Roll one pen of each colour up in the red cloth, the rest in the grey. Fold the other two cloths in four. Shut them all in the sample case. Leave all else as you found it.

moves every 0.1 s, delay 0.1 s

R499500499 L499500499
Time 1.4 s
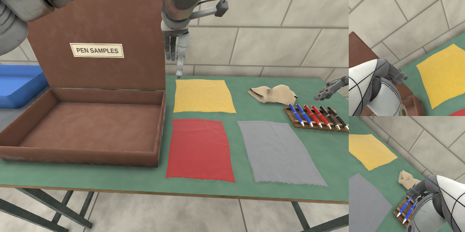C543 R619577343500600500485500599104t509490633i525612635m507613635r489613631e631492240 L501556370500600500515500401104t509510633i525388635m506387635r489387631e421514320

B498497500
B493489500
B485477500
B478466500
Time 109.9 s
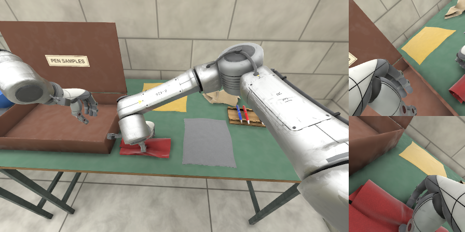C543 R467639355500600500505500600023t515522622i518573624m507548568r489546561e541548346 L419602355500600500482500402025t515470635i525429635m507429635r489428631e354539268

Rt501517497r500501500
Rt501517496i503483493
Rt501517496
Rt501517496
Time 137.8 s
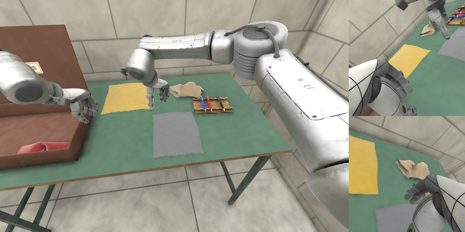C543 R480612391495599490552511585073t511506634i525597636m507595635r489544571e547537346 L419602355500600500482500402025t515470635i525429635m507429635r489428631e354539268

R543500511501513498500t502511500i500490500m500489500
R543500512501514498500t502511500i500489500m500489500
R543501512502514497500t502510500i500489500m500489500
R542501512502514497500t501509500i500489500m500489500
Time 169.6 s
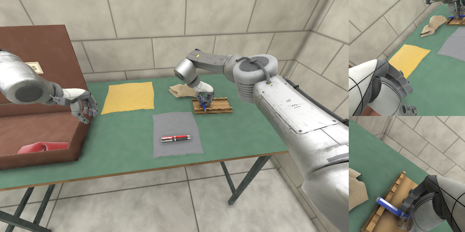C543 R536632418503600500600497508008t516538634i526561636m506562635r489543567e554556347 L419602355500600500482500402025t515470635i525429635m507429635r489428631e354539268

Rt501512496r500500497
Rt501512496r500501497
R501499499t501512496r500501497
R501496499t500512496
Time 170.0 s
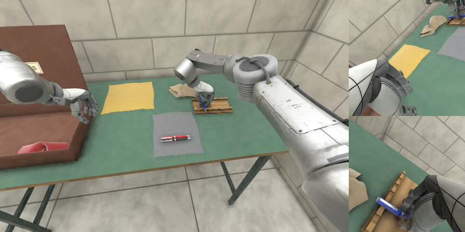C543 R536632418503600500600497508007t516538634i526561636m506562635r489544563e554555347 L419602355500600500482500402025t515470635i525429635m507429635r489428631e354539268

R500493499t500512496r500501498
R500490498t500512496
R501488498t500512496r500501499
R501487499t500512496r500502499
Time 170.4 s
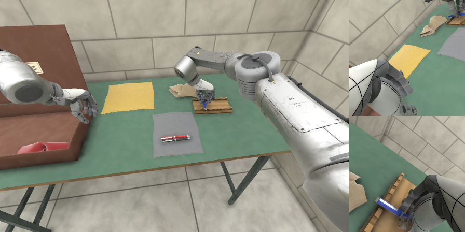C543 R536629418503600500600497508007t516538634i526561636m507562635r489545561e554554347 L419602355500600500482500402025t515470635i525429635m507429635r489428631e354539268

R501489499t500512496
Rt500512497
Rt500512497
Rt500512497
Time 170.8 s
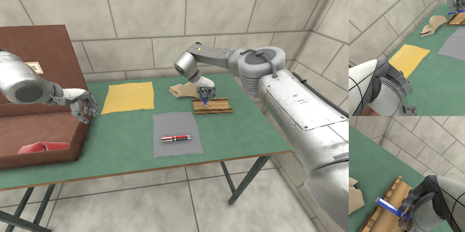C543 R536625418503600500600497508008t516538634i526561636m506562635r489547560e556551347 L419602355500600500482500402025t515470635i525429635m507429635r489428631e354539268

Rt500512496
R498499497500498500500t500512496 L502500498
R495497494500493500500t500512496 L506501497
R492495491500489500500t500512496 L511501495
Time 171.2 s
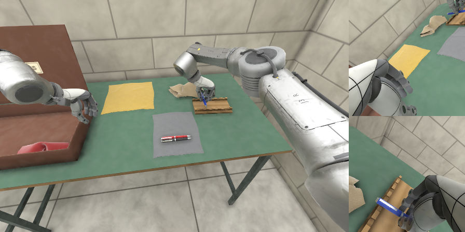C543 R535625417504600500599496511007t516538635i526561636m506562635r489547560e556551347 L419602355500600500482500402025t515470635i525429635m507429635r489428631e354539268

R489493488500485500500t500512496 L514501494500499500500
R488493485499483501500t500512496 L515502494
R488495483498483502500t500512496 L515502493501499500500
R490498483496483503500t499512496 L516502493
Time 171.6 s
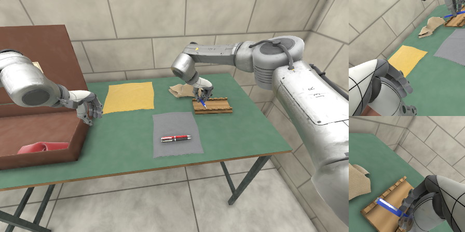C543 R531623412503600501595497532007t516538634i526561636m506562635r489547560e563545347 L425602353500600500483500401025t515470635i525429635m507429635r489428631e355540271

R490500484495483504500t499512497 L516501493500499500500
R491501483495484504500t499512497 L516501494500499501500
R491501483495484504500t499512497 L516502494500499501500
R490501483494483504500t499512496 L516502493
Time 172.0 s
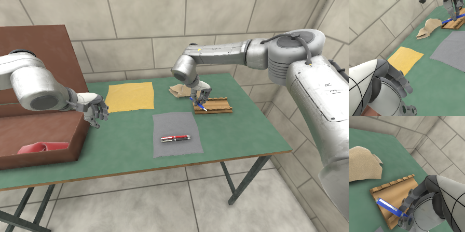C543 R526623405499600494584504554008t516538635i526561636m506562635r489547560e570541346 L432603351500600501484501401025t515470635i525429635m507429635r489428631e357540274

R490501483494484504500t499512496 L515502493501499500500
R491502483494484504500t499512496 L515502493
R491502483494484504500t499512496 L516502493500499500500
R491502483494484504500t499512496 L516503493
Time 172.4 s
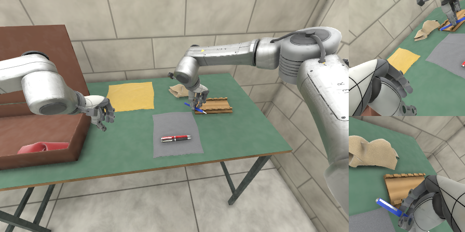C543 R522623398496599485568513572007t516538635i526561636m506562635r489547560e576539345 L438603349500600502486502401025t515470635i525429635m507429635r489428631e359541279

R490501483495483504500t499512496 L515504493500499500500
R489501483495483504500t499512496 L514505493
R490501483494484504500t499512496 L514506492
R490502484494484504500t499512496 L513508493
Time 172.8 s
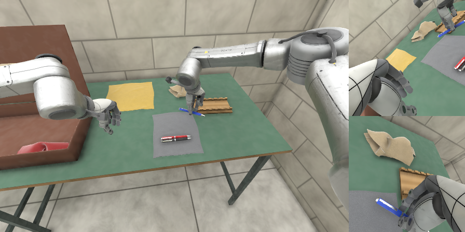C543 R518623390496597476547523585007t516538634i526561636m506562635r489547560e581539344 L444605346500600502487501401025t515470635i525429635m507429635r489428631e362543284

R490502484495484504500t499512496 L513509492
R490502483495484504500t499512496 L512509492
R490502482494483504500t499512496 L512509492
R490501483494483505500t498512496 L512510492
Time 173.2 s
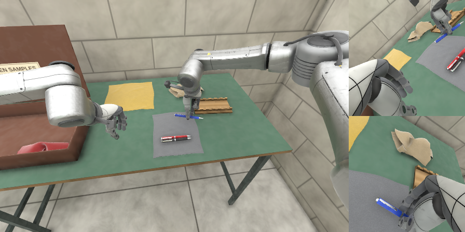C543 R514624383498595468524532592007t516538634i526561636m506562635r489547560e584540343 L449609343500600501487501401025t515470635i525429635m507429635r489428631e364545288

R490501484494484504500t498512496e504503499 L511511492
R488504483495484504500t498512496 L511510493
R485506481495485504500t498512496 L511510492
R483510480496488503500t498512496 L510510493
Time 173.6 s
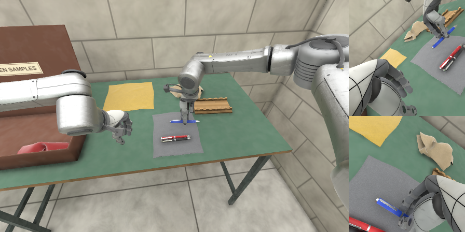C543 R509625375502592460500540592007t516538634i526561636m506562635r489547560e586542343 L454613341500600501487501401025t515470635i525429635m507429635r489428631e367548292

R480512481498492502500t498511496 L509509494
R481513483499495500500t498511496 L507507495
R485511487500497500500t498512496 L505505495
R491507492t498512496 L504503496
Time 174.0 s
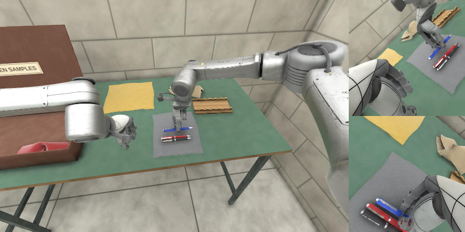C543 R501630368505590458489543590008t516537634i526561636m506562635r489547560e583545344 L458616339500600501487501401025t515470635i525429635m507429635r489428631e370551296

R497503496t498512496
Rt498512496 L501501499
Rt498512497
Rt498511497
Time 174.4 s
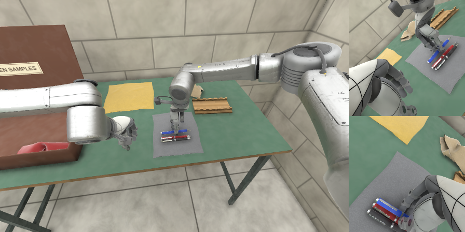C543 R500631367505591458488542590007t516538634i526561636m506562635r489547560e581546345 L458617338500600501487501401025t515470635i525429635m507429635r489428631e370552296

R500502499t498512496
R501506499t498512496
R501508499t498512496
R500508499t497511496
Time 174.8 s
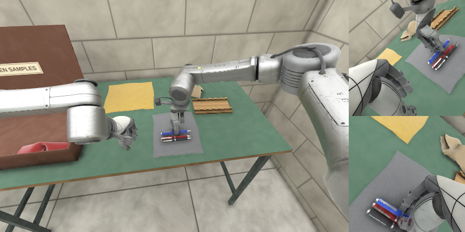C543 R500632367505591458488542590007t516538634i526561636m506562635r489547560e581547345 L458617338500600501487501401025t515470635i525429635m507429635r489428631e370552296

R500506499t497511496
R500503499t497511496m500496498
Rt497512497
Rt497512497
